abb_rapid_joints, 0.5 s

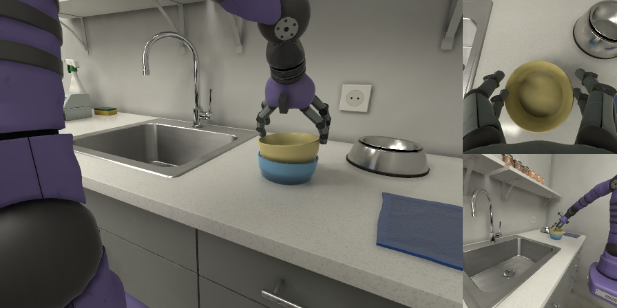R joints 111 -14 79 120 56 41 21, 527 -110 1019, 61 5 -79, 8 -100 0, 115, tips 18 -66 147, 18 66 147, -18 66 146, -18 -65 147. Torso joints 424. Camera -27 -261 1145, 83 46 -32, 49 -87 1
MoveAbsJ [111.1,-14.4,79.4,120.2,56.0,41.5,20.6], vmax, fine, tool0;
g_MoveTo 115.2;
Set_thumb [18.2,-65.7,146.9];
Set_index [18.4,65.5,146.9];
Set_middle [-18.4,66.2,146.5];
Set_ring [-18.4,-65.2,146.8];
Set_torso [423.8];

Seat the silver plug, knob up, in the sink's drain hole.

MoveAbsJ [116.1,-22.0,82.2,114.8,48.5,50.0,30.2], vmax, fine, tool0;
g_MoveTo 126.1;
Set_thumb [18.2,-84.2,140.2];
Set_index [18.4,84.9,140.2];
Set_middle [-18.4,84.7,140.2];
Set_ring [-18.4,-84.6,140.1];
